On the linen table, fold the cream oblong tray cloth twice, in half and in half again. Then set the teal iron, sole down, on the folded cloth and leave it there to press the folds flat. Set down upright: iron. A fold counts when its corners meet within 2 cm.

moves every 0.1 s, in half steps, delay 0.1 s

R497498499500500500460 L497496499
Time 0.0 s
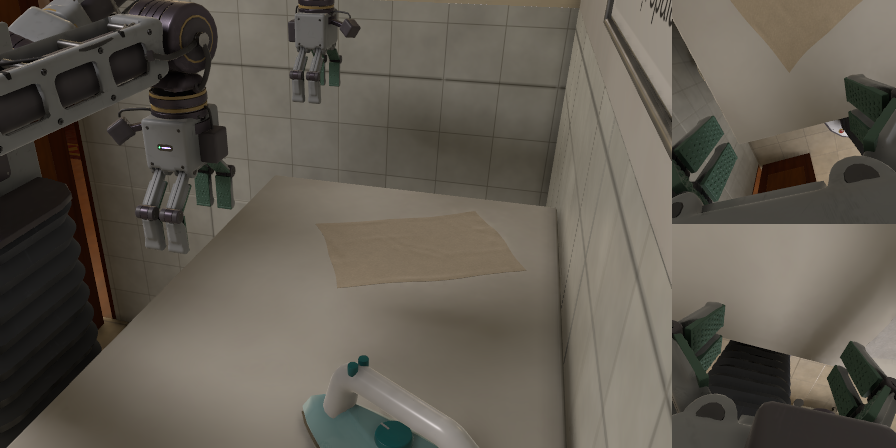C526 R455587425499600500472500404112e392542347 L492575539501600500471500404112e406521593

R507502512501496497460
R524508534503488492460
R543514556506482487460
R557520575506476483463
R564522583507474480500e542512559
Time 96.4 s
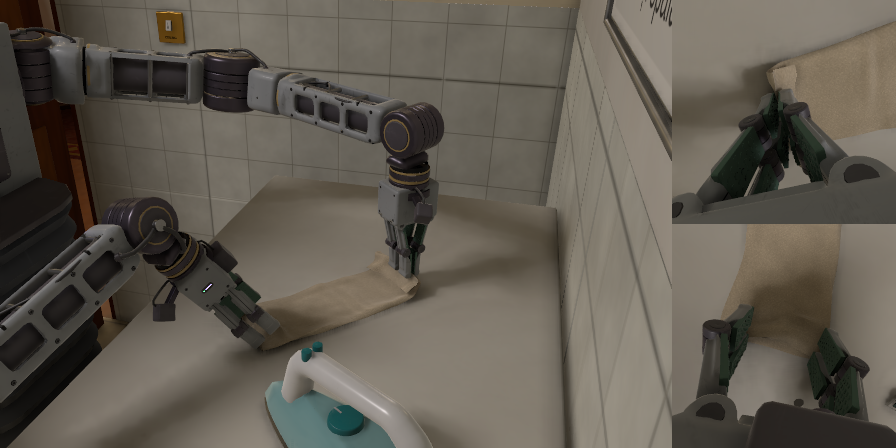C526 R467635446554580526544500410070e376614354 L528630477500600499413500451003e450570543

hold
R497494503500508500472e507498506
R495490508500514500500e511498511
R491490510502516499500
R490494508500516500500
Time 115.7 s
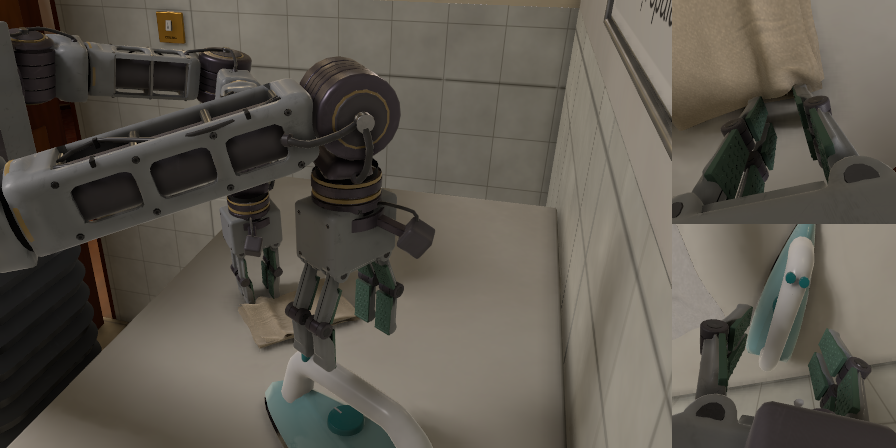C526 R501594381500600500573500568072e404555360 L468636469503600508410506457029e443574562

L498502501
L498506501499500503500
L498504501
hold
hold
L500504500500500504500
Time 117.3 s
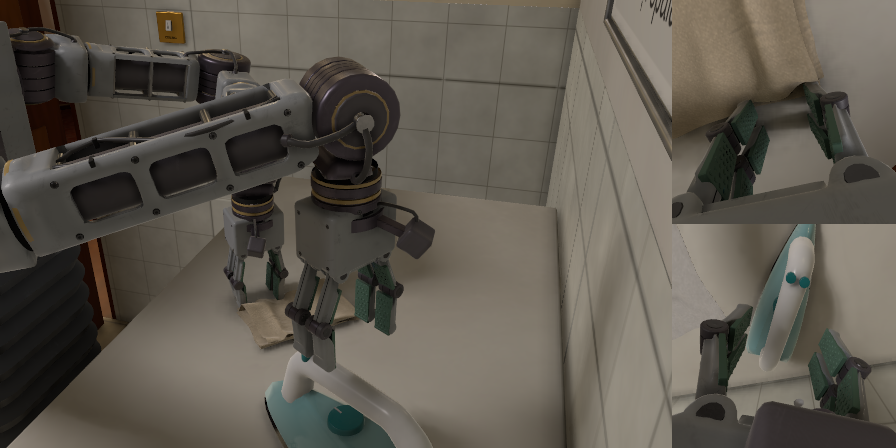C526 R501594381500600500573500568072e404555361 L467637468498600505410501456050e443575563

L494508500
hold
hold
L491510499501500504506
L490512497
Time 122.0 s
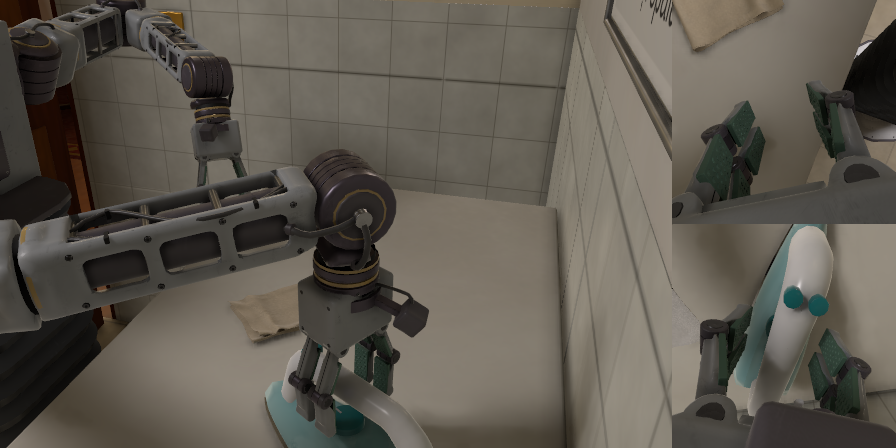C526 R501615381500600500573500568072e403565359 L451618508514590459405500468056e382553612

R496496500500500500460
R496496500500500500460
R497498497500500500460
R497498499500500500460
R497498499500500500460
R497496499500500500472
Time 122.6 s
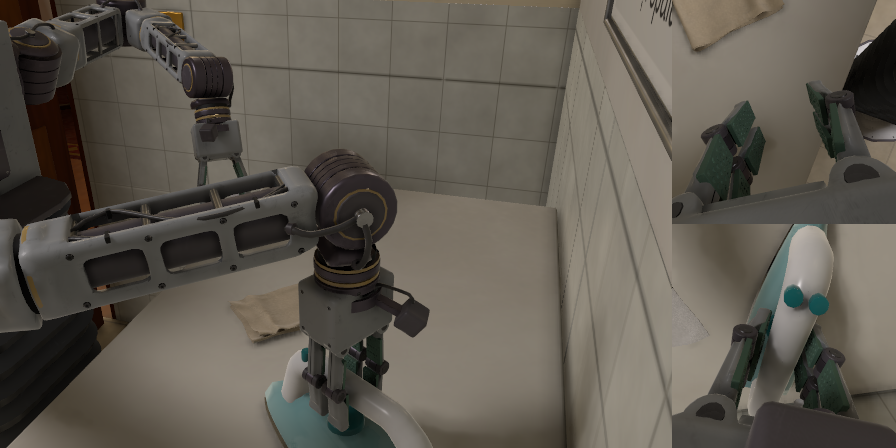C526 R501615381500600500573500568028e403565359 L451618508514590459405500468056e382553612

hold
hold
R494480507500496500500
R492462518500492500500
R486438542501482497500
R479420564501472497500
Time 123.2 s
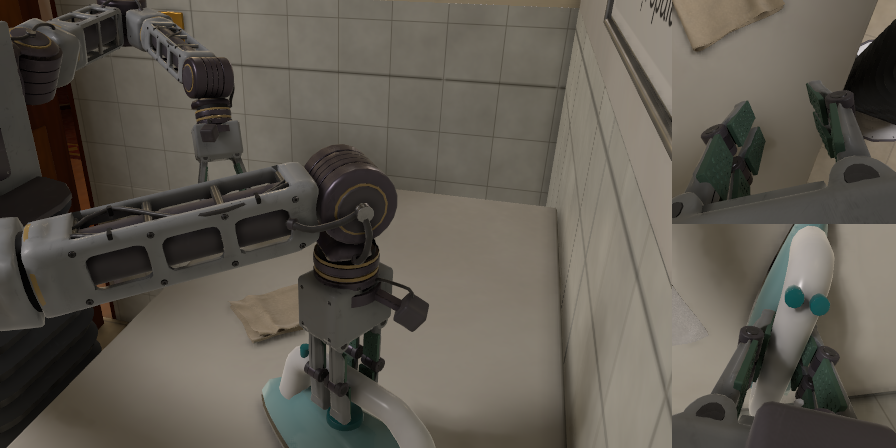C526 R501613382499600499571501570028e403564359 L451618508514590459405500468056e382553612

R474434578500464500500e509474518
R475462587500460500500e512486521
R474484589500458500500e513496523
R476488588500458500500e515498527
R476488588502460499500e514500531
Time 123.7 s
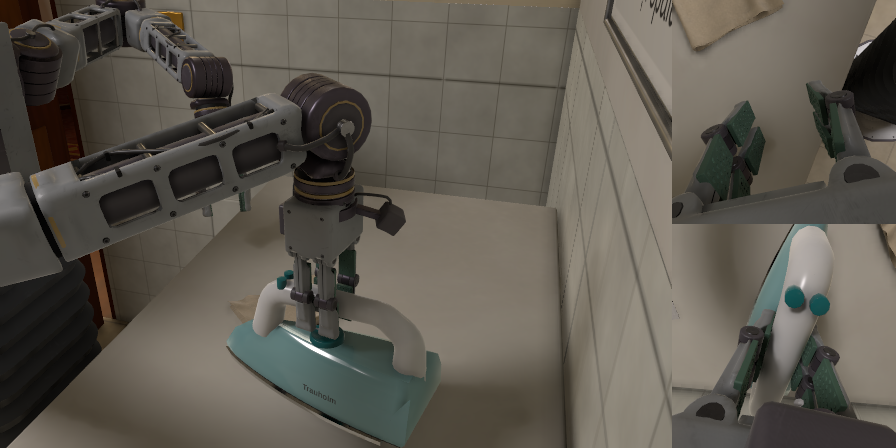C526 R495602404500600499543501590028e405560362 L450618508514590459405500468056e382554612

R472488590502460499500e515504533
R471488591500458500500e517500538
R472488590500458500500e519496544
R475486591500458500500e515496546
R475488591500458500500e516494547
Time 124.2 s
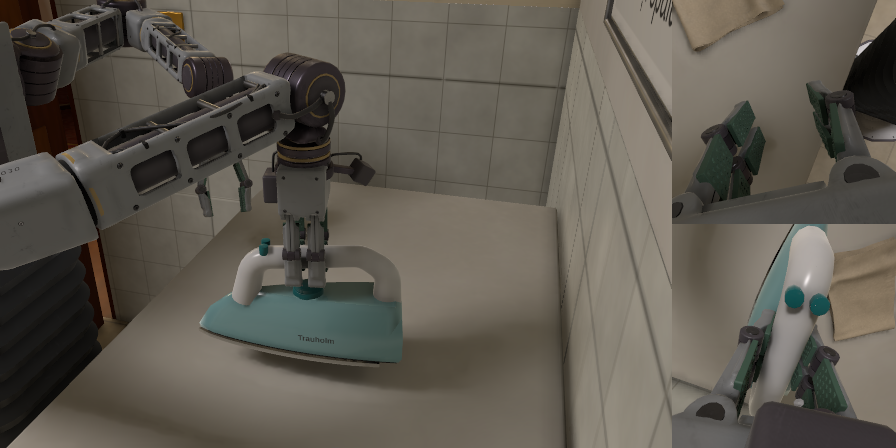C526 R489602429500600500504500600028e408561370 L451618508514590459405500468056e382554612

R472492590500460500500e515496550
R474494587500460500500e514498553
R474510583502462499500e513506551
R478526571502468499500e511510545
R486532542500480500500
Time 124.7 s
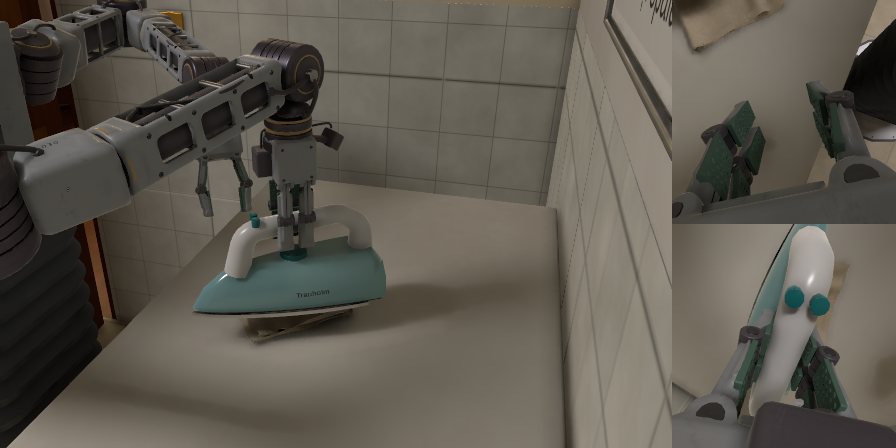C526 R483604454500600500465500594028e412561383 L451618508514590459405500468056e382554612

R492524514
R497510497500500500500
hold
hold
hold
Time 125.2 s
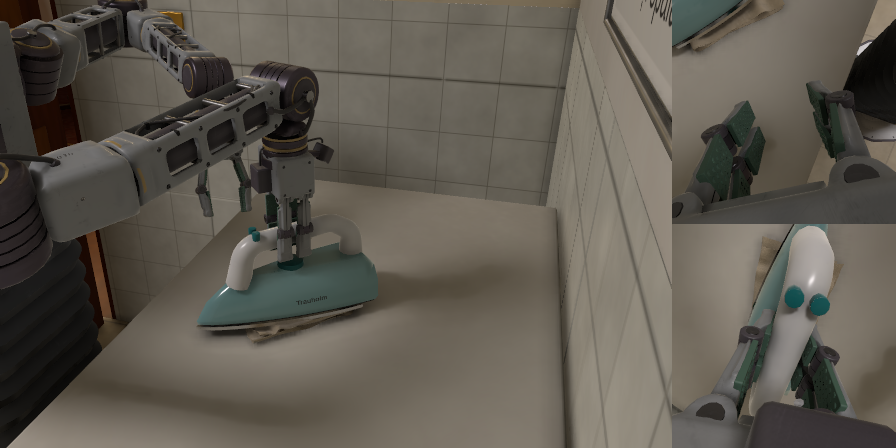C526 R481612460500600500456500590028e413564386 L451618508514590459405500468056e382554612

hold
hold
R497492499
R495496498
R495500498
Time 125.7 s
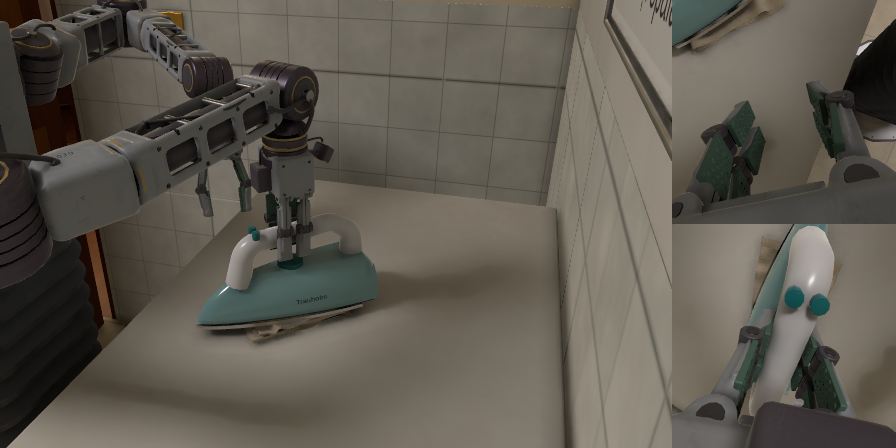C526 R481612460500600500456500590028e413564386 L451618508514590459405500468056e382554612

R497500497
R497500499
R496500500
R496500500
R497504497
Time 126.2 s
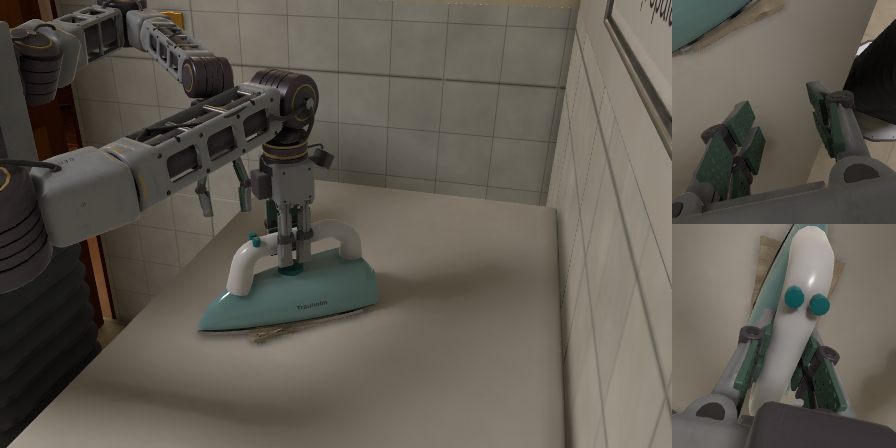C526 R481614460500600500456500590028e413566386 L451618508514590459405500468056e382554612

R497490499
hold
hold
R495490498
hold
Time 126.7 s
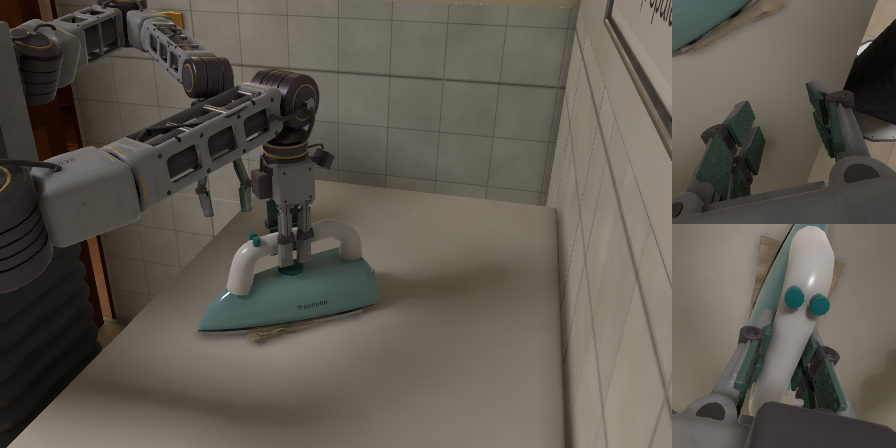C526 R482614460500600500456500590028e413566386 L451618508514590459405500468056e382554612

hold
R497498499500500500538
hold
hold
hold
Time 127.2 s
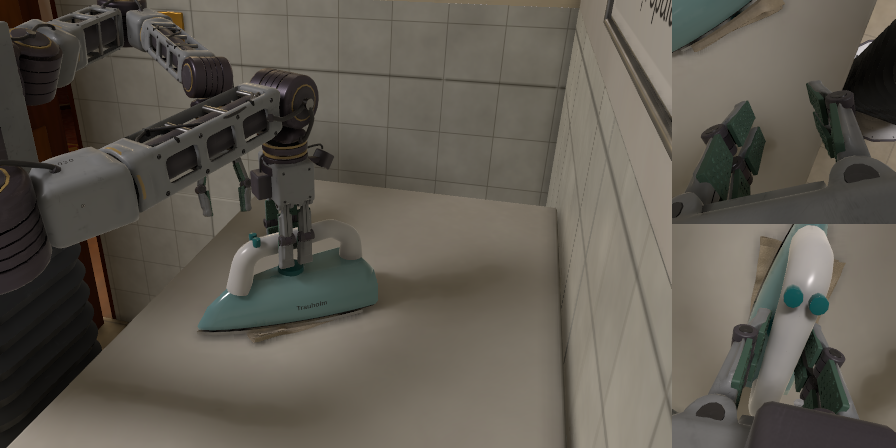C526 R481614460500600500456500590044e413566386 L450618508514590459405500468056e382554612

hold
hold
hold
R495484498
R495466498
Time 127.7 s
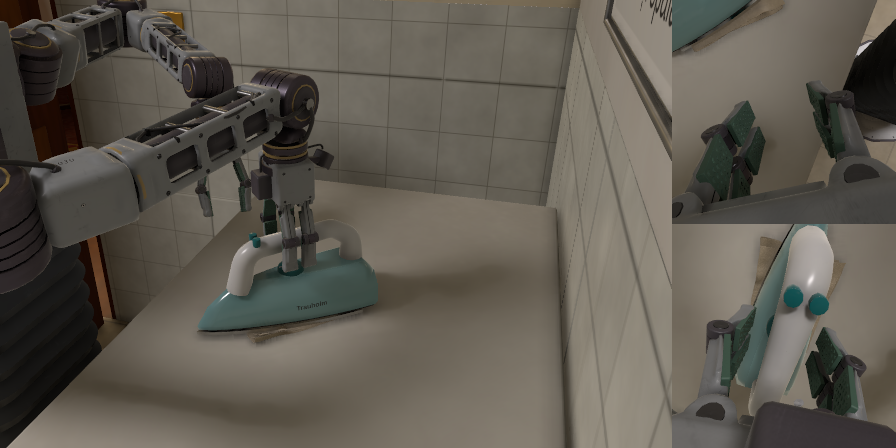C526 R481614460500600500456500590066e413566386 L451618508514590459405500468056e382554612

R490442495
R483426494
R472422489
R463424487
R450430483e490456468
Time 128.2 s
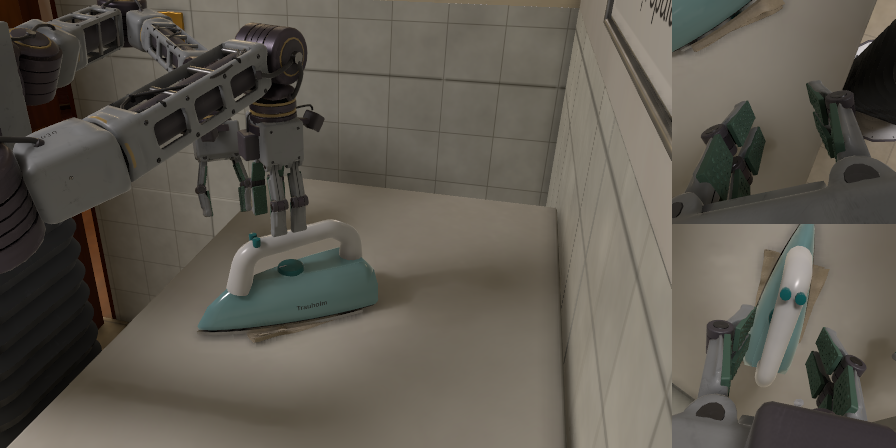C526 R478599459500600500456500590066e413560384 L451618508514590459405500468056e382554612

R443438479e488448462
R447452480e487458466
R460466485500498500500e489460476
R477484490e494472490
Re497488499
